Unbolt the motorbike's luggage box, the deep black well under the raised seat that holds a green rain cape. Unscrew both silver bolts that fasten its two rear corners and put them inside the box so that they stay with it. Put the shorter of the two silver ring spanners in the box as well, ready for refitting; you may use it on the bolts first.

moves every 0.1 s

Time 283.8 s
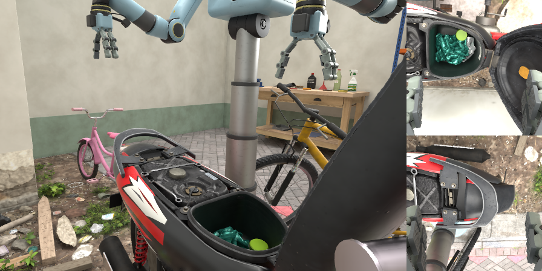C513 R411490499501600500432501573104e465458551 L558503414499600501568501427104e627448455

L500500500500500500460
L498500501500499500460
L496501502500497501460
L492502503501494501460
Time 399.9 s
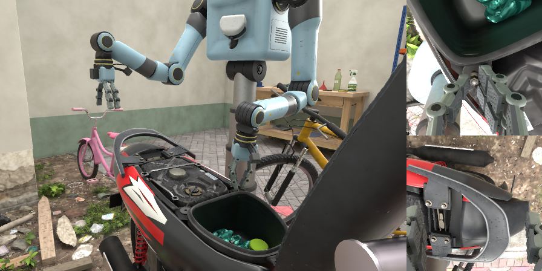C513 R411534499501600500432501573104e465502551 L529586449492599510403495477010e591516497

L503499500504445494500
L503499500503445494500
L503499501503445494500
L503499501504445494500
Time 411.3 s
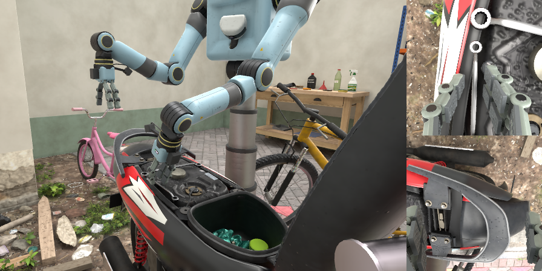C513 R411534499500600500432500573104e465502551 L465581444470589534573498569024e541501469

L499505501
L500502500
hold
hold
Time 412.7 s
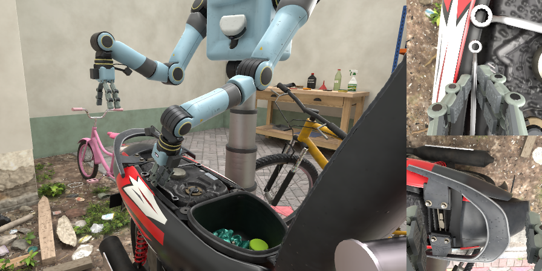C513 R411534499501600500432501573104e465502551 L465582444470589534573498569006e540500469

L504490497
L508485493
L514483489499500501500
L525488485499501502500
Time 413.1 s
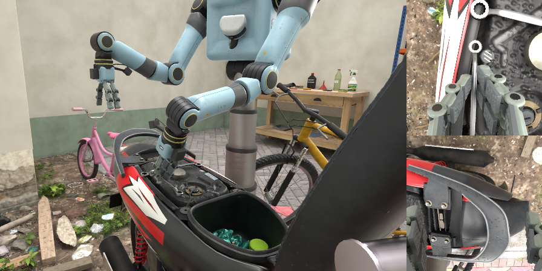C513 R411534499501600500432501573104e465502551 L470576440469589533573500569006e545503471

L535495481498502503500
L542502478498502504500
L546506476497502504500
L548507475497503504500
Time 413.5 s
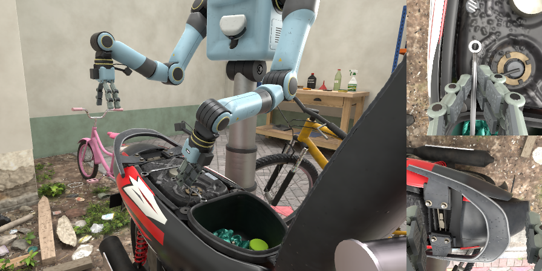C513 R411534499501600500432501573104e465502551 L489577430465589530575507566006e561509469

L549507475497503504500
L549508475497502504500
L548508475496502504500
L546507477496503504500
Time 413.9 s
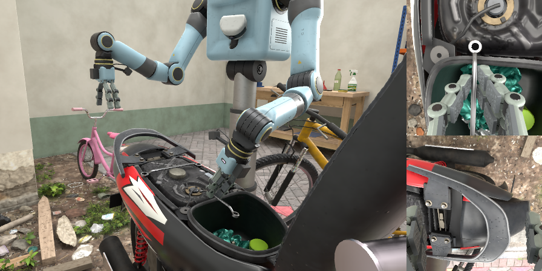C513 R411534499501600500432501573104e465502551 L510581419461588527576515563006e579510463

L542506479497502504500
L532504484498501503500
L521503489498501501500
L510501495
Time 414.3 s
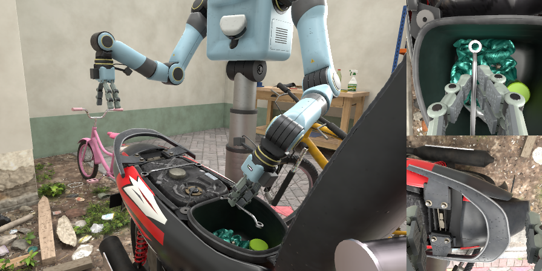C513 R411533499501600500432501573104e465502551 L522582412458587525577520561006e590508460

L503500499
L501499500500500500500
hold
hold
R500500500 L500500500
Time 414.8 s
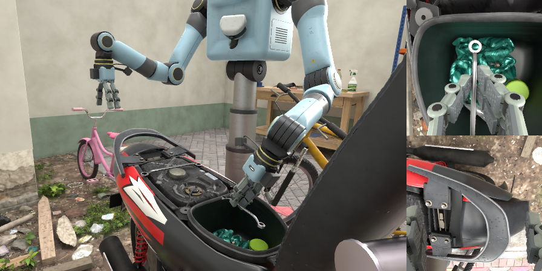C513 R411534499501600500432500573104e465502551 L522582412458587525577520561006e591508459

R500505500e500506500 L500505500e500506500
R500513500e500514500 L500513501e500514500
R501521501e500520500 L500521501e500520500
R500524501e501522501 L500524500e499521500
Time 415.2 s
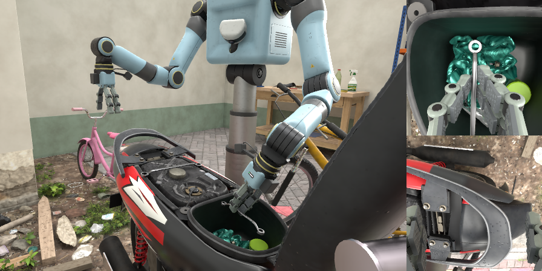C513 R411539499501600500432501573104e465507551 L522588412458587525577520561006e591513459

R500523500e500522500 L500522500e499521500
R500517500e499521499 L500517500e502521500
R500508500e499515499 L500509500e503515500
hold
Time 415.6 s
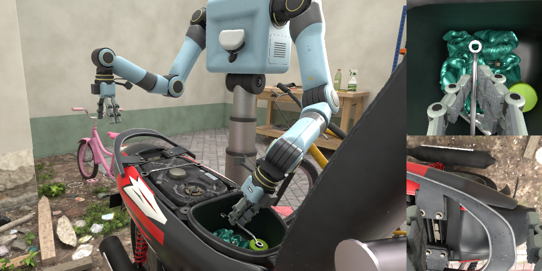C513 R411547499501600500432500573104e465516551 L522596412458587525577520561006e591521459

hold
hold
hold
L500501500
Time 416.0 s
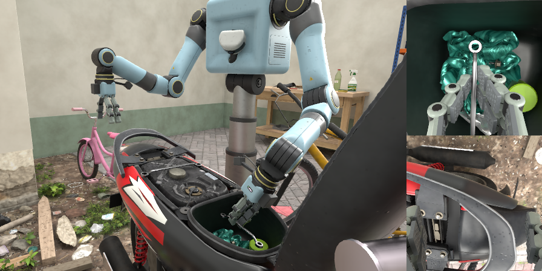C513 R411547499500600500432501573104e465516551 L522596412458587525577520561006e591521459

L498506501
L496512501
L492522501
L490530501499500501500
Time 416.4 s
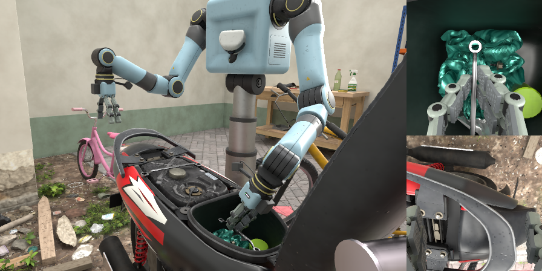C513 R411547499500600500432500573104e465516551 L520601413458587525577520561006e586521459

L490532501
L491530501
L494524501
L497517501
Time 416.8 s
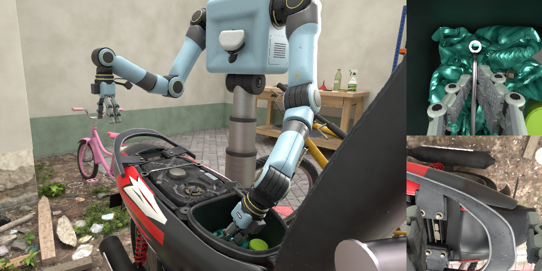C513 R411547499500600500432500573104e465516551 L516615413457587525577521560006e574519455

L498511500
L499507500500501500500
L500503500
hold
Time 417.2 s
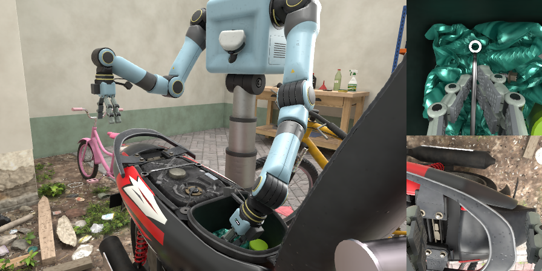C513 R411547499501600500432500573104e465516551 L516618413457587525577521560006e570517452

hold
hold
L500500500500500500518
hold
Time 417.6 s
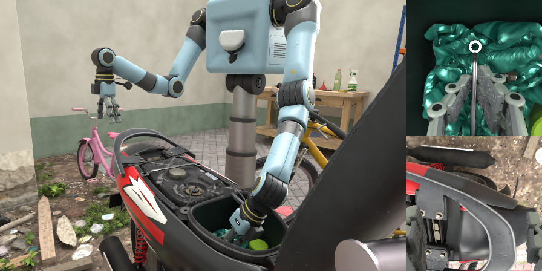C513 R411547499501600500432500573104e465516551 L516618413457587525577521560007e569517452

hold
hold
hold
hold
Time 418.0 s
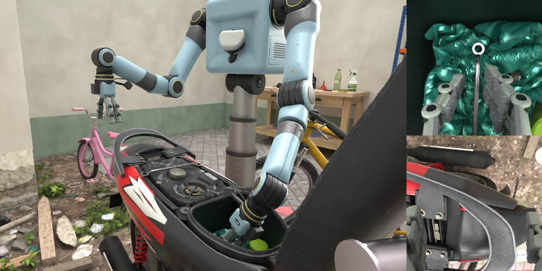C513 R411547499501600500432500573104e465516551 L516618413457587525577521560024e569517452

hold
L501495500
L502490500
L505479500
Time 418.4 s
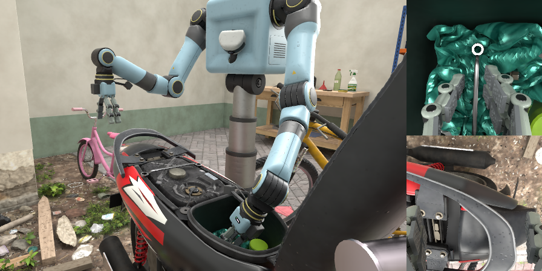C513 R411547499501600500432501573104e465516551 L516617413457587525577521560024e572518454

L506468500
L508458500500500500500
L509452500
L509448500
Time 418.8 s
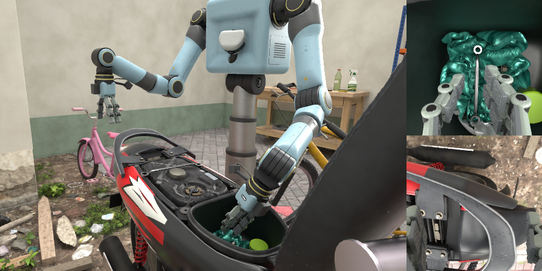C513 R411547499501600500432501573104e465516551 L519602413458587524577521560024e588522460

L509447500
L509447500
L509447500
L509449500
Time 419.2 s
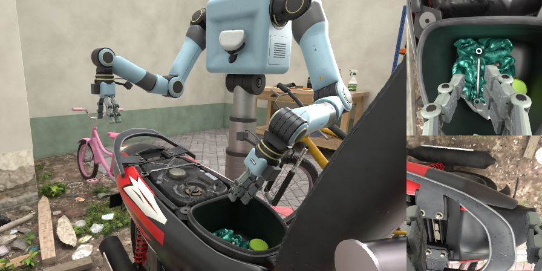C513 R411547499501600500432501573104e465516551 L524576413458587524577521560024e602518457

L509453499
L507464500
L504476500
L501488500
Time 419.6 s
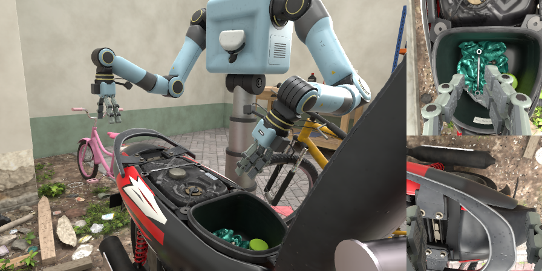C513 R411547499501600500432501573104e465516551 L527560413458587524577521560024e610513452

hold
hold
hold
hold
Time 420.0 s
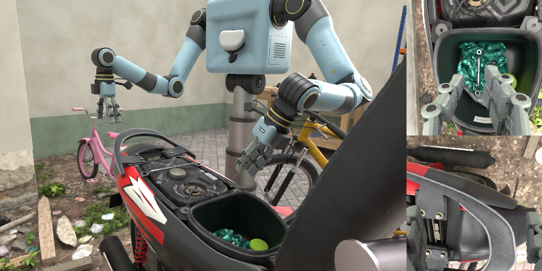C513 R411547499501600500432500573104e465516551 L527559412457587525578521560024e610512452

hold
hold
hold
hold
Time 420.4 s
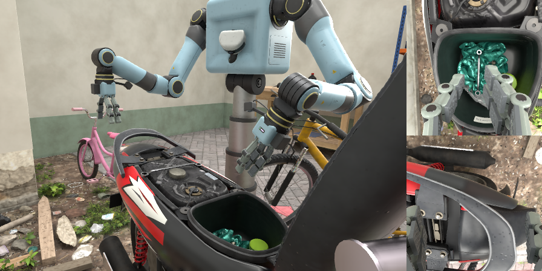C513 R411547499501600500432500573104e465516551 L527559412457587525577521560024e610512452

hold
hold
hold
hold
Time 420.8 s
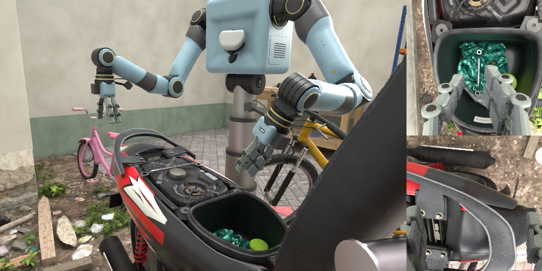C513 R411547499501600500432500573104e465516551 L527559412457587525577521560024e610512452

done
